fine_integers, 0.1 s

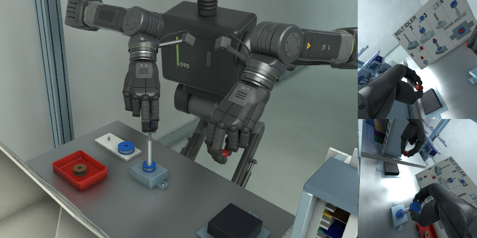R 559 126 151, 3 2 -100, 83 56 4, 21, tips 15 27 124, 23 63 125, 6 63 125, -10 42 56, -22 41 51. L 614 329 183, 0 0 -100, -98 19 0, 9, tips 14 -34 124, 24 -59 125, 6 -59 125, -10 -43 56, -22 -42 51. Camera 1181 540 588, -76 -42 -49, -50 86 5
55923,12553,15078,14598,27605,592,2112,1499,2714,12378,2337,6333,12480,566,6320,12450,-1029,4186,5608,-2186,4102,5104,61446,32850,18290,19946,-24205,20,941,1445,-3430,12411,2391,-5868,12495,572,-5875,12543,-1005,-4314,5565,-2213,-4179,5082

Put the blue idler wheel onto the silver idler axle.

55853,12593,14703,14595,27604,591,647,1588,3676,12150,2257,5785,12314,640,5958,12314,-1051,4204,5594,-2163,4146,5098,61438,32851,18296,19949,-24208,9,0,1395,-4238,12190,2279,-5479,12409,573,-5435,12361,-1017,-4336,5559,-2151,-4138,5106
